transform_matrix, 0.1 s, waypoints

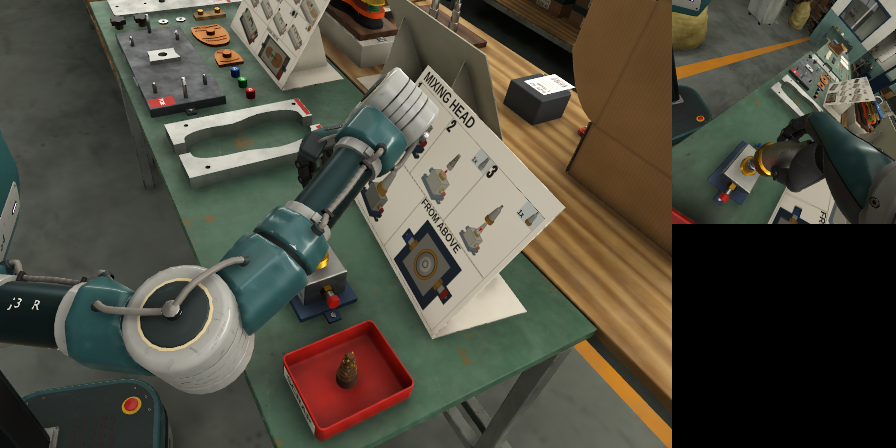R 556 -11 223, -1 1 -100, -41 91 1, 34, tips 14 23 124, 24 71 125, 5 71 125, -10 42 56, -22 42 51. Camera 421 -574 723, 20 69 -70, 98 -21 7
matrix: -0.912 -0.411 -0.007 0.556 -0.411 0.912 0.009 -0.011 0.002 0.011 -1.000 0.223; gripper: 0.034; thumb: 0.014 0.023 0.124; index: 0.024 0.071 0.125; middle: 0.005 0.071 0.125; ring: -0.010 0.042 0.056; little: -0.022 0.042 0.051

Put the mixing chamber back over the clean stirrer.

matrix: -0.912 -0.410 -0.006 0.555 -0.410 0.912 0.007 -0.011 0.003 0.009 -1.000 0.222; gripper: 0.019; thumb: 0.019 0.063 0.107; index: 0.021 0.049 0.118; middle: 0.005 0.050 0.117; ring: -0.010 0.043 0.056; little: -0.021 0.041 0.051
